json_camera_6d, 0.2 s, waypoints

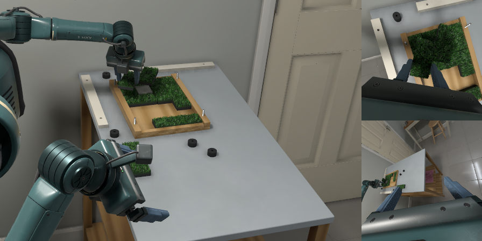R -59 109 1018, 49 21 85, 43 79 -45, 110. L -168 -136 1918, 0 55 83, 98 17 -11, 47. Base. Camera 1001, 7 -85 -53
{"right": {"position": [-0.059, 0.109, 1.018], "rotation": [0.762, -0.578, -0.292, 0.426, 0.787, -0.446], "gripper": 0.110}, "left": {"position": [-0.168, -0.136, 1.918], "rotation": [0.200, -0.815, 0.543, 0.980, 0.165, -0.112], "gripper": 0.047}, "base": [0.000, 0.000, 0.000]}

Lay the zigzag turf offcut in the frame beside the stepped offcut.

{"right": {"position": [-0.059, 0.109, 1.018], "rotation": [0.762, -0.578, -0.292, 0.426, 0.787, -0.446], "gripper": 0.110}, "left": {"position": [-0.141, -0.124, 1.905], "rotation": [0.485, -0.739, 0.467, 0.863, 0.320, -0.390], "gripper": 0.037}, "base": [0.000, 0.000, 0.000]}
